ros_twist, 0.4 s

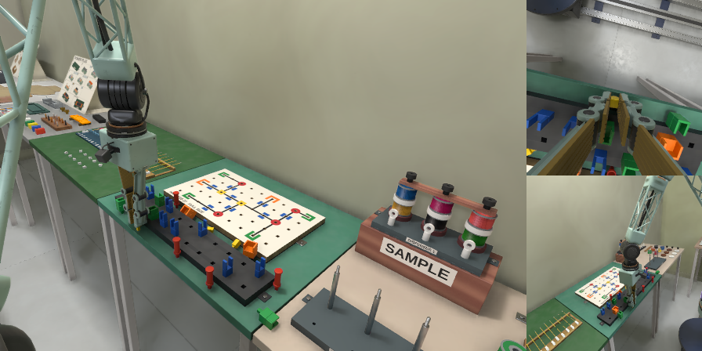R 453 485 26, 0 0 -100, -10 99 0, 13. Base. Camera 103 -249 530, 69 58 -43, 67 -74 7

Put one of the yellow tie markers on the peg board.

twist: {linear: {x: -0.001, y: 0.001, z: 0.068}, angular: {x: 0.00, y: 0.00, z: 0.00}}
gripper: {position: 0.000}
cmd_vel: {linear: {x: 0.000, y: 0.000}, angular: {z: 0.000}}
